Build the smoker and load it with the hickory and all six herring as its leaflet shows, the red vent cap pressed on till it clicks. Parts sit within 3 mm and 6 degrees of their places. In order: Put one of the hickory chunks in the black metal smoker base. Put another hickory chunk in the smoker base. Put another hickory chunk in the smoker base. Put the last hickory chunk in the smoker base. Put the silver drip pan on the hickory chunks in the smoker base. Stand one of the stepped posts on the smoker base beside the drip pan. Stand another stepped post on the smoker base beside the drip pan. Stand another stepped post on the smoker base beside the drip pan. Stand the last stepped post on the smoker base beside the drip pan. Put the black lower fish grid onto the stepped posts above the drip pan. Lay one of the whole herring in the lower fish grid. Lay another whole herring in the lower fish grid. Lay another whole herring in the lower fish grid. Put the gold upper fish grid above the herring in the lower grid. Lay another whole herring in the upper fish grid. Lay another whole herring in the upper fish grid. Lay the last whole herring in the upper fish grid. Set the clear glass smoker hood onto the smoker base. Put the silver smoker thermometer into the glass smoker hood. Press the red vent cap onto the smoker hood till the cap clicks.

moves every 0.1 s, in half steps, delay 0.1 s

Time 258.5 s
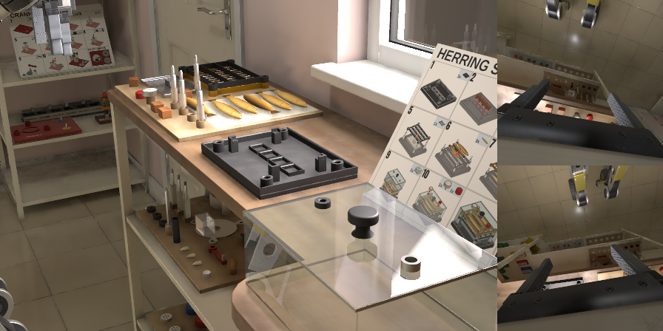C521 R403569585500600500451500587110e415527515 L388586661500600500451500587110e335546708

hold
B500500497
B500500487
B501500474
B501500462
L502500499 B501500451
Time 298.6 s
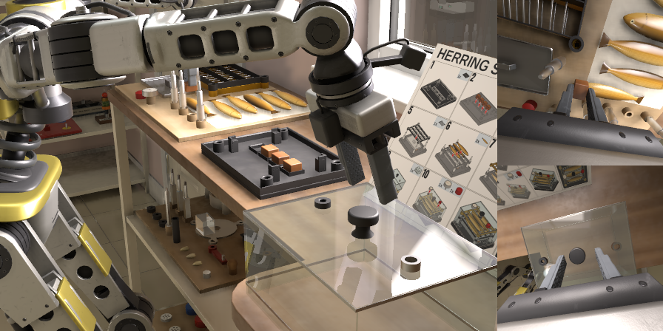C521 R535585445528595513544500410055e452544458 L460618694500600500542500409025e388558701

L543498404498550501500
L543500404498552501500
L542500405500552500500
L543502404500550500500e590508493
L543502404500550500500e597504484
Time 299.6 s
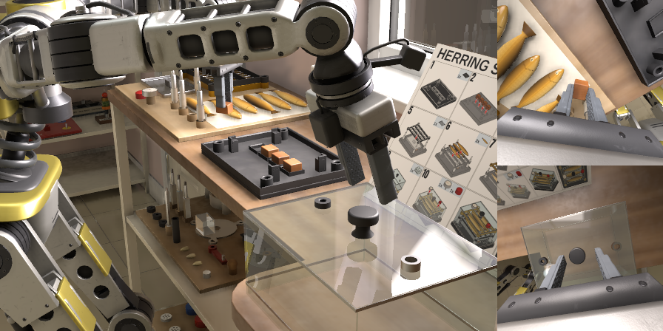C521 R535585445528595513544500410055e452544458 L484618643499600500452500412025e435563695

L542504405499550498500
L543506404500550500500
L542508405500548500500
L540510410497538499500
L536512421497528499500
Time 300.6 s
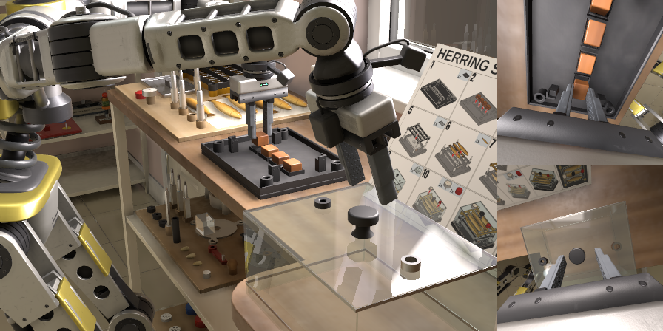C521 R535585445527595513544500410055e452544458 L503623604499600500410500457025e467566666

hold
L500506500
L498512501499500498500
L498514501
L498514501
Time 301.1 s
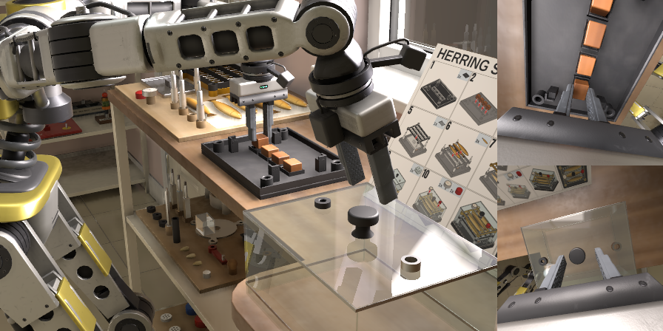C521 R535585445528595513544500410055e452544458 L503625603501600500410500456025e467567666

L500512500
L500508500
hold
hold
hold
L500500500500500500510
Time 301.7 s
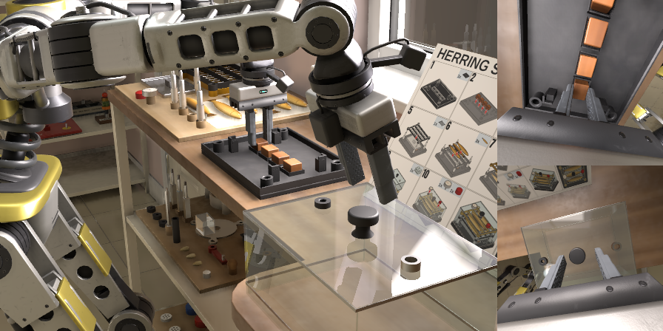C521 R535585445528595513544500410055e452544458 L503627604501600500410500456025e467568666

L500500500500500500504
hold
hold
L500490500
L501468502
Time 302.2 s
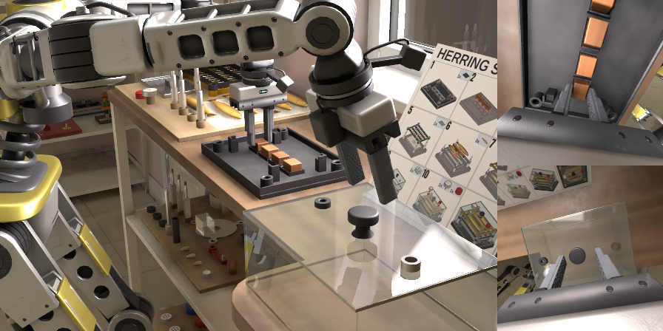C521 R535585445528595513544500410055e452544458 L502627604500600500410500456029e467568666

L495448516
L482438540
L471440566498500501500
L463450586497500499500
L457462596497500499500
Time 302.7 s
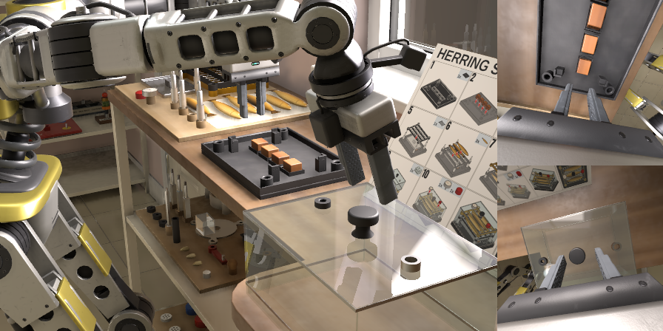C521 R535585445528595514544500410055e452544458 L498613614501600499410500456029e462562674

L456472599496500500500
L457476600496500500500
L455480601496500500500
L455484601497500499500
L455486601496500497500
